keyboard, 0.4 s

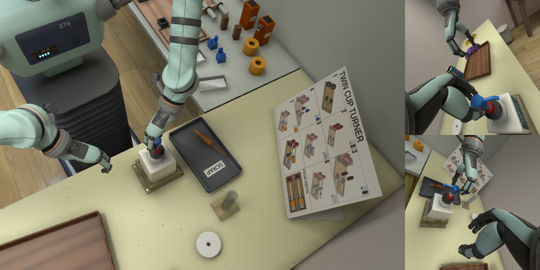R -195 727 302, 0 100 1, 99 0 -17, 36, tips 12 15 105, 18 64 105, 4 64 106. L -51 755 394, 0 100 0, 50 0 87, 25, tips 13 -20 104, 18 -58 106, 3 -57 105. Base. Camera 973, 9 87 48, 99 -10 0

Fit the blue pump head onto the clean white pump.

L> a1 r14 w1 z4 thumb 0 2 0 index 0 -4 0 middle 0 -2 0
